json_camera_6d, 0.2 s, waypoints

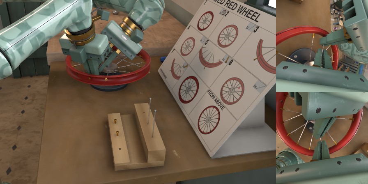R -121 -51 742, 9 65 75, 93 21 -29, 3. L -108 -72 770, -66 73 14, -75 -63 -20, 5. Base. Camera 406, 3 -86 -50
{"right": {"position": [-0.121, -0.051, 0.742], "rotation": [0.343, -0.728, 0.593, 0.935, 0.206, -0.289], "gripper": 0.003}, "left": {"position": [-0.108, -0.072, 0.770], "rotation": [0.058, 0.243, -0.968, -0.745, -0.635, -0.204], "gripper": 0.005}, "base": [0.000, 0.000, 0.000]}

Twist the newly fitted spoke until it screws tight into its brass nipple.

{"right": {"position": [-0.121, -0.051, 0.742], "rotation": [0.343, -0.728, 0.593, 0.935, 0.204, -0.290], "gripper": 0.000}, "left": {"position": [-0.108, -0.072, 0.769], "rotation": [0.091, 0.275, -0.957, -0.706, -0.660, -0.257], "gripper": 0.000}, "base": [0.000, 0.000, 0.000]}
